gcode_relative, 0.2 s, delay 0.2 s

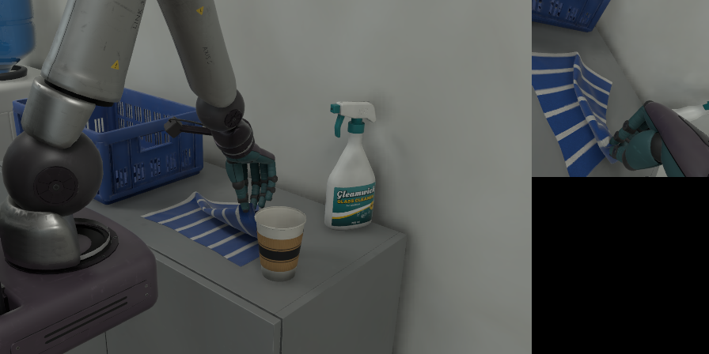R 454 44 102, 4 -12 -99, 91 42 -2, 0, tips 15 36 125, 21 48 125, 4 47 126, -13 47 122, -27 49 109. Camera -257 -625 544, 70 61 -37, 67 -75 2

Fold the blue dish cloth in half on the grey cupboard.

G91 G1 X-18.6 Y-0.4 Z-12.5 A-5.8 B-2.2 C-3.8 S0.0
